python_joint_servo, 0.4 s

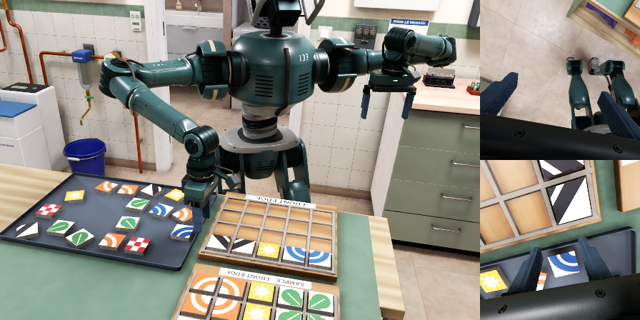R joints 105 59 -118 101 -86 73 -21, 461 -319 64, 1 -1 -100, 87 -50 1, 50. L joints 116 65 -90 128 -66 102 -126, 320 241 244, 0 0 -100, -22 -98 0, 110. Torso joints 404. Base. Camera 1247 -456 640, -85 25 -46, 26 96 3
right.servo_j([1.826, 1.025, -2.059, 1.755, -1.499, 1.281, -0.358])
right.gripper.move(0.050)
left.servo_j([2.028, 1.129, -1.570, 2.242, -1.154, 1.773, -2.205])
left.gripper.move(0.110)
torso.move(0.404)
base.move(0.000, 0.000, 0.000)

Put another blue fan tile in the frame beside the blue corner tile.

right.servo_j([1.888, 1.418, -2.080, 2.041, -1.625, 1.385, -0.335])
